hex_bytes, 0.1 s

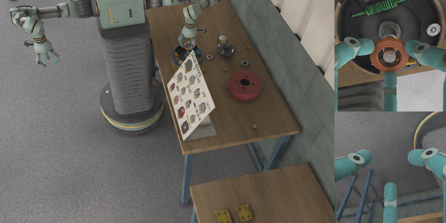R -646 1246 1293, 0 100 0, 59 0 81, 50, tips 0 -33 147, 29 16 147, -29 17 147. L 131 1362 1555, 0 100 0, 46 0 -89, 44, tips 0 29 146, 27 -15 146, -27 -15 146. Base. Camera 1518, 0 80 61, 100 0 0

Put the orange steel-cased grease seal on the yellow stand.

800800800800800800A5A8008008008008008008008008007FF80486C800800800CA9800800800800800800800800800800800800
